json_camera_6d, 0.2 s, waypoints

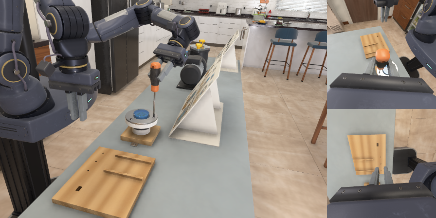R -217 15 603, -6 90 43, -98 -14 16, 13. L -25 -112 794, -52 80 -28, -77 -31 55, 32. Base. Camera 486, 5 -90 -43
{"right": {"position": [-0.217, 0.015, 0.603], "rotation": [-0.203, 0.413, -0.888, -0.978, -0.137, 0.160], "gripper": 0.013}, "left": {"position": [-0.025, -0.112, 0.794], "rotation": [-0.359, -0.505, -0.785, -0.772, -0.311, 0.554], "gripper": 0.032}, "base": [0.000, 0.000, 0.000]}

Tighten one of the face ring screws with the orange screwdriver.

{"right": {"position": [-0.217, 0.015, 0.603], "rotation": [-0.203, 0.412, -0.888, -0.978, -0.137, 0.160], "gripper": 0.013}, "left": {"position": [-0.027, -0.110, 0.795], "rotation": [-0.412, -0.530, -0.741, -0.697, -0.340, 0.631], "gripper": 0.023}, "base": [0.000, 0.000, 0.000]}
